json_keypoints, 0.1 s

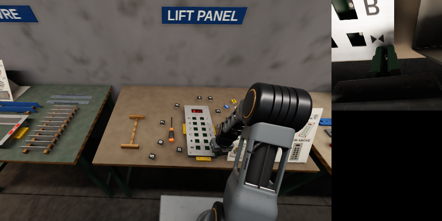R 410 -88 53, 1 0 -100, 12 -99 0, 8. Base. Camera 21 170 758, 70 3 -72, 4 -100 0
{"arm": {"points": [409.0, -87.5, 172.5, 408.1, -73.9, 52.5, 411.6, -101.4, 52.5]}, "base": [0.0, 0.0, 0.000]}

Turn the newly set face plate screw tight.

{"arm": {"points": [409.0, -88.2, 172.4, 412.8, -78.1, 52.5, 406.8, -97.2, 52.4]}}
